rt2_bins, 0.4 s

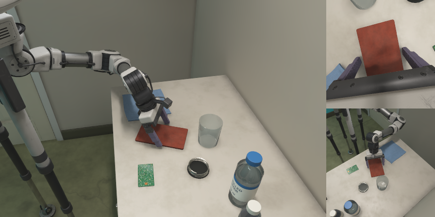R 409 -518 22, 14 -37 -92, -94 -35 -1, 110. Camera -132 -886 678, 64 43 -64, 56 -83 0

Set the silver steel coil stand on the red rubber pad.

0 111 94 166 117 124 129 0
